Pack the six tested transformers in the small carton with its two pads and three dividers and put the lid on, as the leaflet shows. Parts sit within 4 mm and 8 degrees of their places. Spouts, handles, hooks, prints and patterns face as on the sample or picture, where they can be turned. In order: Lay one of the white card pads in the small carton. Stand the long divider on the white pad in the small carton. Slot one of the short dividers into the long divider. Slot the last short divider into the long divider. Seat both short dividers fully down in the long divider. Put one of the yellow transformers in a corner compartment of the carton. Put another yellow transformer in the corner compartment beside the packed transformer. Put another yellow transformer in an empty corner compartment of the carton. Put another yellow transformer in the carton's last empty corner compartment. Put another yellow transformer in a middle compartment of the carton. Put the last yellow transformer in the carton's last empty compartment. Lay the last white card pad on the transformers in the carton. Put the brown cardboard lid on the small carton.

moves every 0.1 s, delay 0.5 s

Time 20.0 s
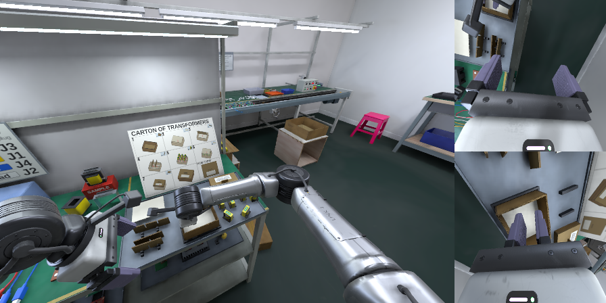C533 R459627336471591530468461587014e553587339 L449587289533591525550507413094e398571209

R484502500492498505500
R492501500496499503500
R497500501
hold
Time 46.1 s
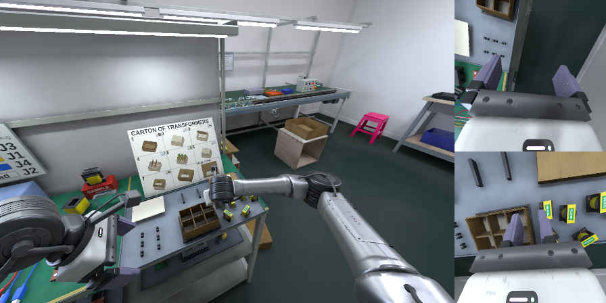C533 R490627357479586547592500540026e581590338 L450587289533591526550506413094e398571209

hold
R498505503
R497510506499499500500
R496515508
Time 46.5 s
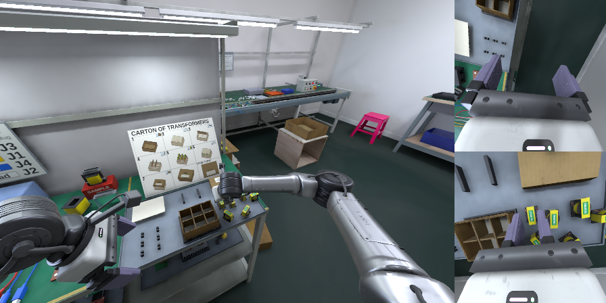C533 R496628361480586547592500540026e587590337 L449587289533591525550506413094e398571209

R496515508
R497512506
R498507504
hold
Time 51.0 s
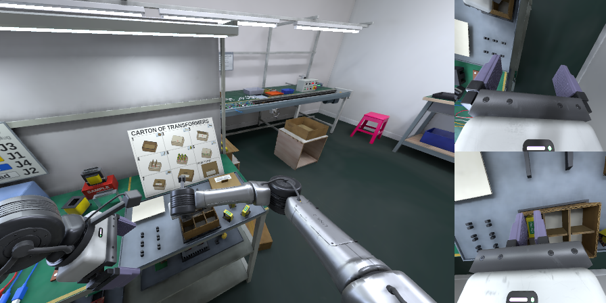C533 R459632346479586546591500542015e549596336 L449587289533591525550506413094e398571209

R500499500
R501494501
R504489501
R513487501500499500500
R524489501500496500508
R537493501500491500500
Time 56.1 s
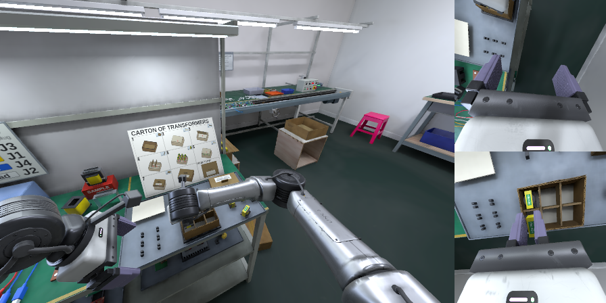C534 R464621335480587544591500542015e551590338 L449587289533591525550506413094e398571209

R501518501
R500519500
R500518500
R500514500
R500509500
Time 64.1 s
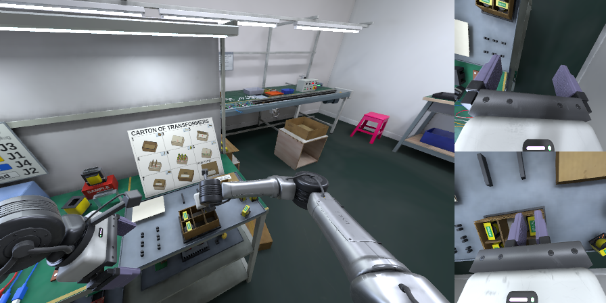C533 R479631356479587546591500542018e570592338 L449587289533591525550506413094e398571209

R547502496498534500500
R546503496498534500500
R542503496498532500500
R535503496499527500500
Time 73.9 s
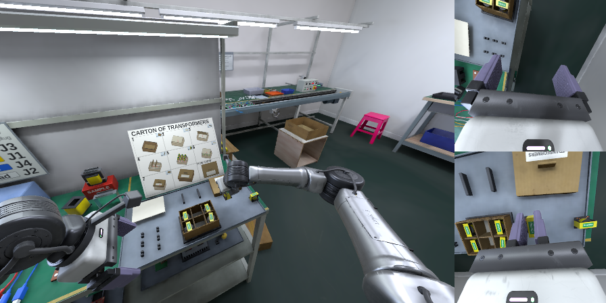C533 R498621365478586546590500544015e590586337 L449588289533591525550506413094e398571209

R482504491
R492503496
R498502498
hold
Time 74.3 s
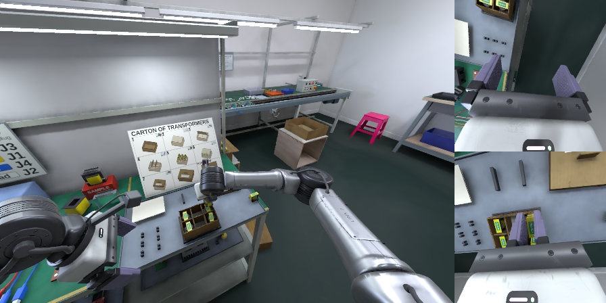C533 R478619355478586546590500543015e569589339 L449588289533591525550506413094e398571209

R500500500
hold
hold
hold
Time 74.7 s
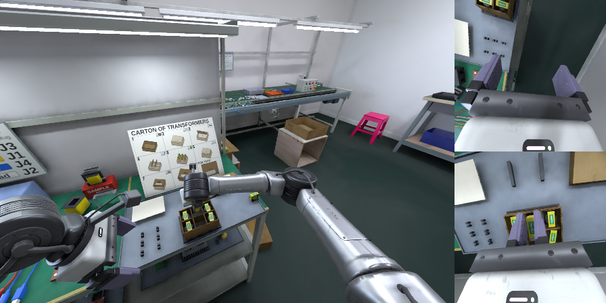C533 R469620351479586546591500542015e560589339 L449587289533591525550506413094e398571209

R500506501
R500513501
R500518500
R500519500
R500517500
R500514500
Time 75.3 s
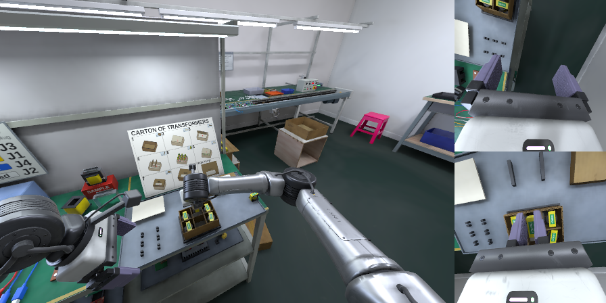C533 R469621351479586546591500542015e560589339 L449587289533591525550506413094e398571209

R500509499
R500505500
hold
hold
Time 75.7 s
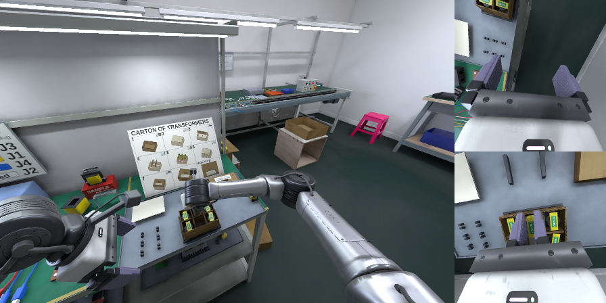C533 R469628351479586546591500542015e560592338 L449587289533591525550506413094e398571209

hold
R500500500500500500503
hold
R500497500
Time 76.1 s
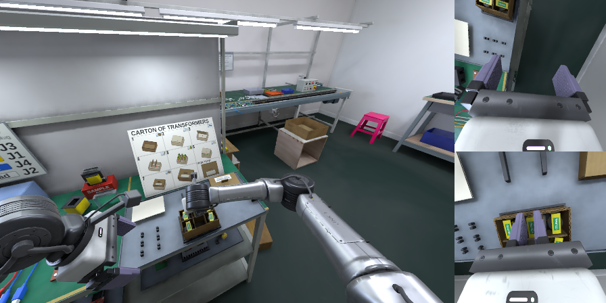C533 R469632351479586546591500542015e560594338 L449587289533591525550506413094e398571209

R500491500
R506488502500499500500
R518489506500496500500
R531491511500489500508
R539494514500480500500
R542498515499473500500
R541500514499470500500
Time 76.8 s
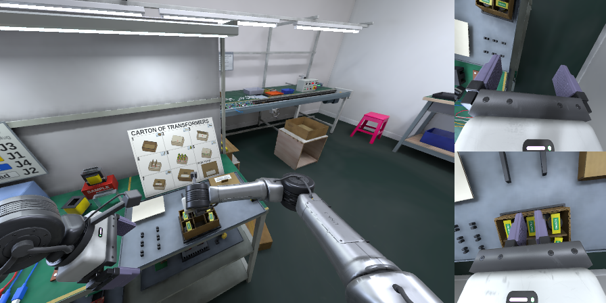C533 R469630351479586546591500542018e560594338 L449587289533591525550506413094e398571209

R540500513500469500500
R540500512500468500500
R540501512500468500500
R540501513500468500500
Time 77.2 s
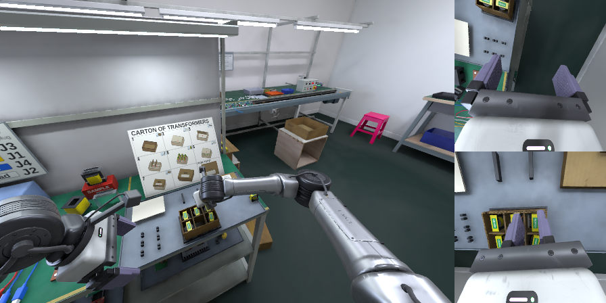C533 R480627355471586542583500556026e575590338 L449587289533591526550507413094e398571209

R540501513500468500500
R541502512501468500500
R542502511501468499500
R541502511500468499500
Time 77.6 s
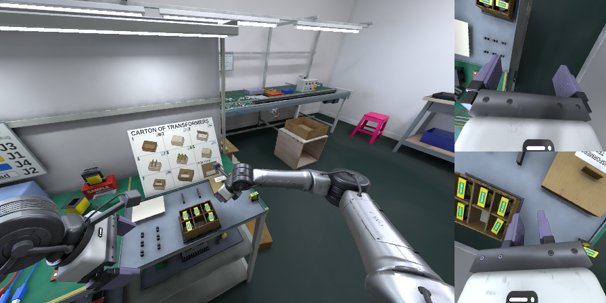C533 R498627361456586525550500587026e598586334 L449587289533591526550507413094e398571209

R537502511500471500500
R532501509500475500500
R523501506500482500500
R512501503500490500500
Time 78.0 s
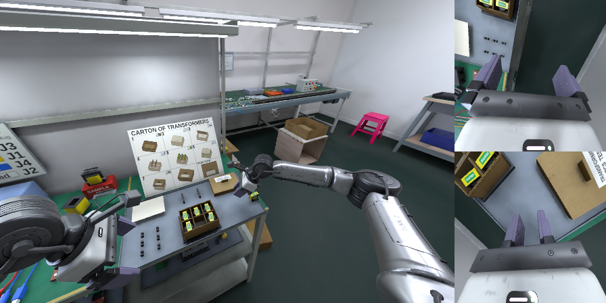C533 R515627366450586503505500600026e612582328 L449587289533591526550507413094e398571209

R505501501500495499500
hold
hold
R497505499500501500500e499497501
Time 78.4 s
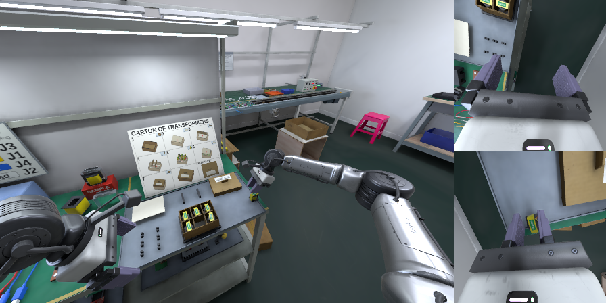C533 R532628371453586482464500593026e615581326 L449587289533591526550507413094e398571209

R494510498
R491514497500501500500
R491517496
R494513497
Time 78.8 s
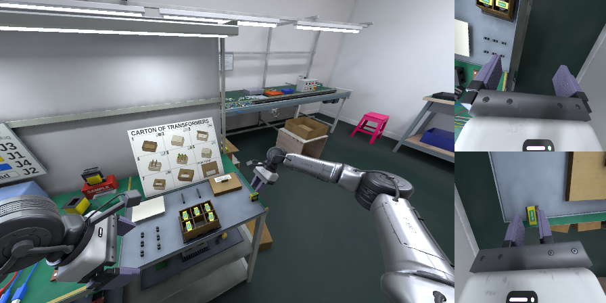C533 R535628372455587477455500589026e615582326 L449587289533591525550506413094e398571209

R497507498500500500488
hold
hold
hold
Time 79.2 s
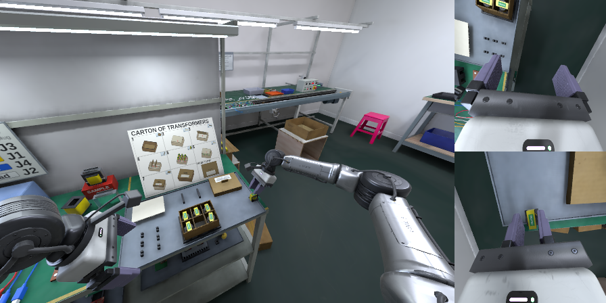C533 R533632371455587478456500590026e614582327 L449587289533591525550506413094e398571209

R500499500
R500493500
R498486500500501500500
R492480497500503500500
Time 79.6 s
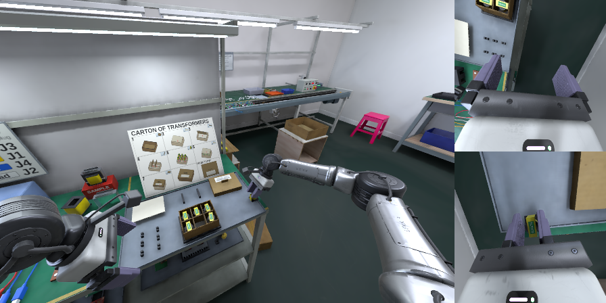C533 R531635370455587478456500590021e613583327 L449587289533591525550506413094e398571209

R484477491500506500500
R473478485500515500500
R465482482500524500500
R461486481500530501500
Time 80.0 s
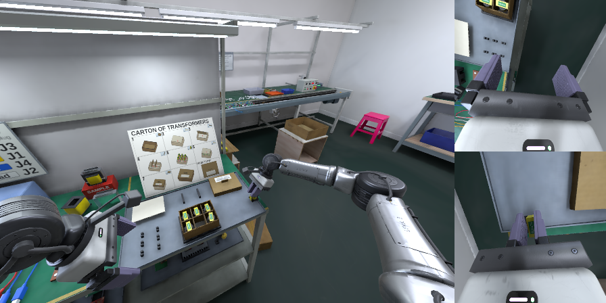C533 R531634370455587478456500590015e613583327 L449587289533591525550506413094e398571209

R461489481500531501500
R462492481500532500500
R463494481500532500500
R463495481500532501500
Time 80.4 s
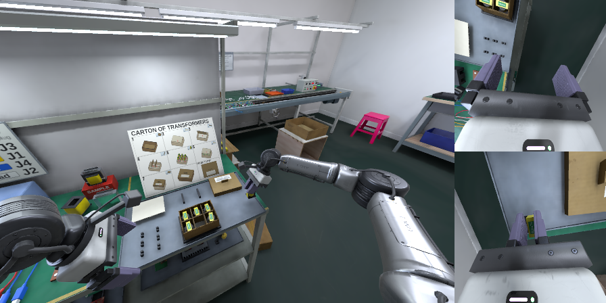C533 R524625367453587483467500594015e613581328 L449587289533591525550506413094e398571209

R463496481499532501500
R464497481499532500500e457505515
R464498481500532500500e450505514
R465500481500531500500e446506512
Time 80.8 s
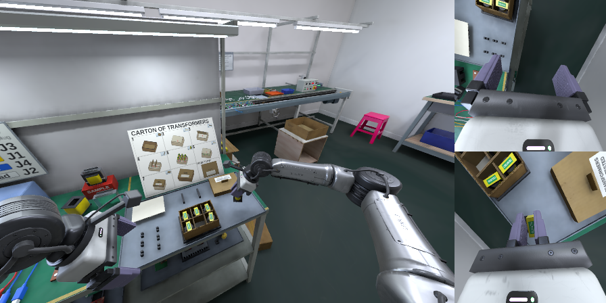C533 R508621358451587506511500599015e608581330 L449587289533591525550506413094e398571209

R466502481500530500500
R471503483500527500500
R477503486500522501500
R486505491500514500500
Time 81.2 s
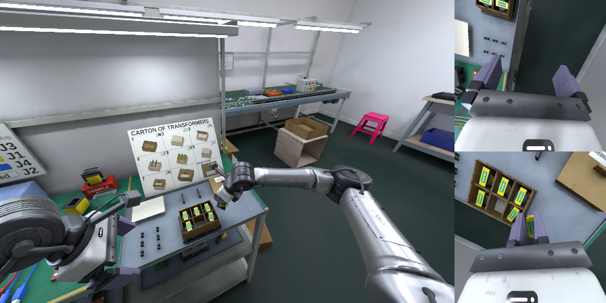C533 R492619350458587527554500584015e593584336 L449587289533591525550506413094e398571209

R494504496500507500500
hold
R500500500
hold
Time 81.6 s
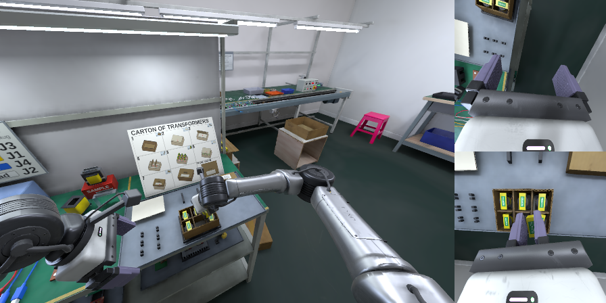C534 R478619342473586543584500554015e570586339 L449587289533591525549506413094e398571209

hold
R500506500
R500513500
R500518500
